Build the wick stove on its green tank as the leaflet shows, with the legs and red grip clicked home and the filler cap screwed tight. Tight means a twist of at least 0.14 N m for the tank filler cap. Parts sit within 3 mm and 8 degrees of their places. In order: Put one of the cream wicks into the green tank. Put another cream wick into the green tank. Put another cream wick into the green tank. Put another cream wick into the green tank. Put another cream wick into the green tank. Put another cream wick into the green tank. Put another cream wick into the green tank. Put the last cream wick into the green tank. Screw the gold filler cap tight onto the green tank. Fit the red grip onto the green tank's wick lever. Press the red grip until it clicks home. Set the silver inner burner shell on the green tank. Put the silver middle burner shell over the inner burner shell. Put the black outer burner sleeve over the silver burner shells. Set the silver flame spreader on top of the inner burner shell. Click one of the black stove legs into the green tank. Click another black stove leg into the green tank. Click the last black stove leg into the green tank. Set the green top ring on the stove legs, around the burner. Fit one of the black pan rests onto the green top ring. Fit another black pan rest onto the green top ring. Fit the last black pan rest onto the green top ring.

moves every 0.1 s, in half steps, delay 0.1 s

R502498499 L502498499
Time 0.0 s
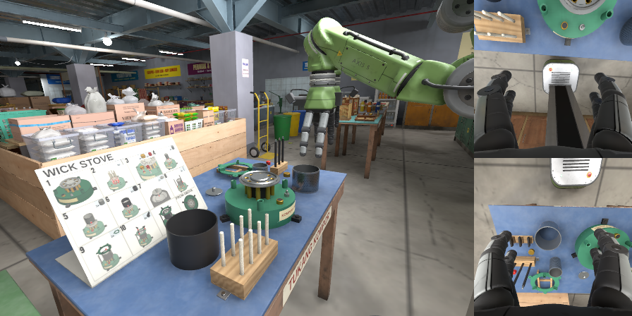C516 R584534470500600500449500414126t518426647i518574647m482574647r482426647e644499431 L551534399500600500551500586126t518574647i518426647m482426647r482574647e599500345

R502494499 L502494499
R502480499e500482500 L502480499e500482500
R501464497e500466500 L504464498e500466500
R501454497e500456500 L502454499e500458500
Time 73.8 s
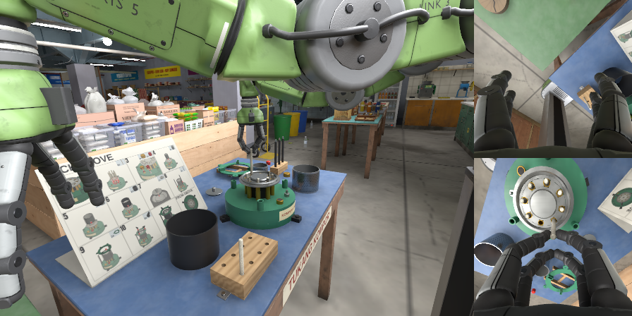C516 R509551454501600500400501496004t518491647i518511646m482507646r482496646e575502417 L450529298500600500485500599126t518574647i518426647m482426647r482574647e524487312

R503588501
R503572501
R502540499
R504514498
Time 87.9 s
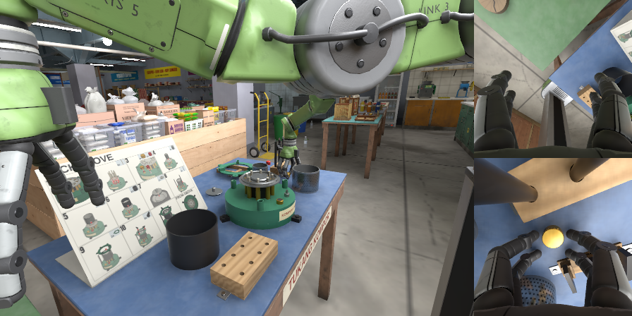C516 R559600521500600500580500560042t518471646i518529646m482528646r482472646e581495461 L451529298500600500485500599126t518574647i518426647m482426647r482574647e523488312

R502494492r500498501
hold
R503496496r500499500
Ri500500499
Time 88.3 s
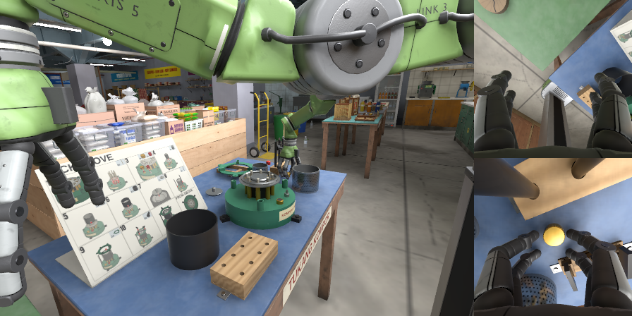C516 R559600521500600500580500560042t518471646i518529647m482529647r482471647e582497459 L450529298500600500485500599126t518574647i518426647m482426647r482574647e523488312

Rr500501499
hold
hold
Rt500505500i500495500m500493499r500505500
Rt500510500i500489500m500488499r500511500
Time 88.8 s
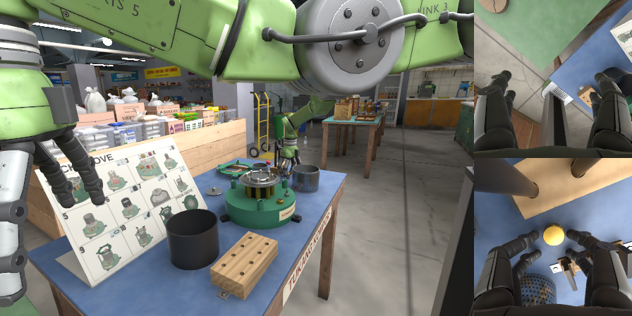C516 R559600521500600500580500560042t518471646i518529646m482529647r482472646e582497458 L451529298500600500485500599126t518574647i518426647m482426647r482574647e523488312

Rt500511500i500489500m500487499r500511500
Rt500501500i500498500m500497500r500502500
Rt500504498i500493497m500495498r500504498
Rt500509497i500486495m500491496r500509496
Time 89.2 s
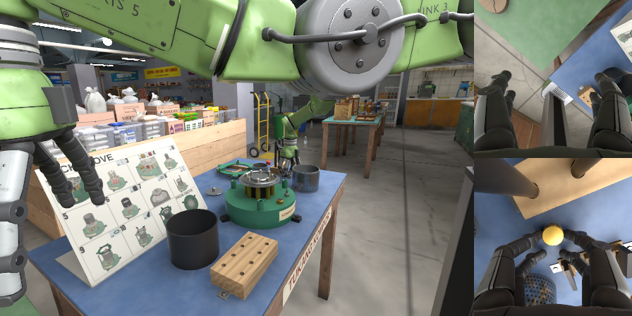C516 R559600521500600500580500560031t518477647i518523647m482518646r482480646e582497458 L451529298500600500485500599126t518574647i518426647m482426647r482574647e523488312

Rt500511496i500484494m500488495r500512495
Rt500513496i500483495m500489496r500511496
R502482499r500507498e503506489
R502454499e509512475
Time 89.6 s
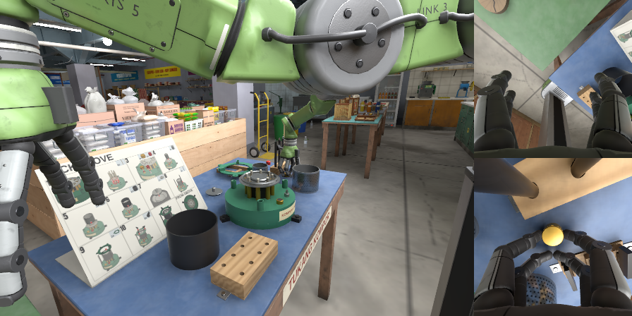C516 R559600521500600500580500560028t518478646i518522646m482506641r482492641e582497458 L450529298500600500485500599126t518574647i518426647m482426647r482574647e523488312

R501424497i500482494m500498500r500502500
R502406495
R490408485
R467424468
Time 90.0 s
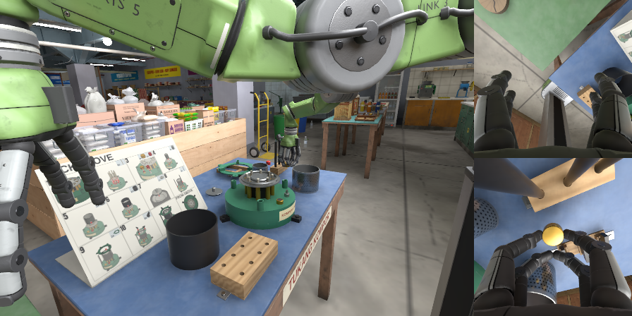C516 R559584520499600501580500560028t518479646i518522646m482506642r482493642e584499451 L451529298500600500485500599126t518574647i518426647m482426647r482574647e524487312

R442444443
R423456421497498499500
R418462403
R422466394
